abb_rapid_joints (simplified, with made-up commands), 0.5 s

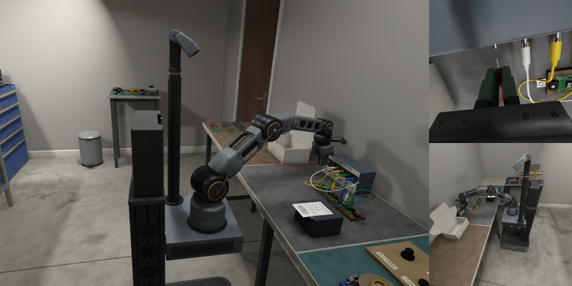R joints -18 44 57 -4 66 17, 658 179 81, 23 1 -97, 2 -100 0, 10. Torso joints 393. Base. Camera -145 -886 598, 22 91 -35, 98 -21 6
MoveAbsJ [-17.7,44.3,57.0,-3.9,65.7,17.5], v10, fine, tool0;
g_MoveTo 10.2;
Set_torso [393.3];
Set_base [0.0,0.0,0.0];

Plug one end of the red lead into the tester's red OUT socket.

MoveAbsJ [-17.4,46.0,54.5,-3.7,66.0,17.0], v20, fine, tool0;
g_MoveTo 0.0;
Set_base [0.1,0.0,0.0];
